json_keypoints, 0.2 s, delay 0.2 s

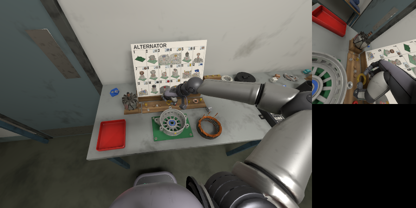R 485 -113 113, 1 0 -100, 62 78 0, 13, tips 14 21 91, 15 56 91, 5 38 53, -8 35 48. Base. Head -6 54. Camera 124 -9 617, 58 -6 -81, -10 -100 0
{"arm": {"points": [483.8, -113.3, 232.8, 474.6, -126.3, 112.7, 495.1, -100.5, 112.9], "thumb": [14.4, 21.2, 91.0], "index": [14.7, 55.8, 91.3], "middle": [5.2, 37.7, 52.6], "ring": [-8.4, 35.1, 47.9]}, "base": [0.0, 0.0, 0.000], "head": [-0.098, 0.949]}

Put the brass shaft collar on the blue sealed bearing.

{"arm": {"points": [400.7, -122.1, 202.1, 395.8, -131.5, 82.2, 406.0, -114.2, 82.1], "thumb": [14.8, 25.0, 89.1], "index": [15.4, 51.3, 89.8], "middle": [5.2, 37.7, 52.5], "ring": [-8.4, 35.8, 47.1]}, "base": [0.0, 0.1, 0.000]}
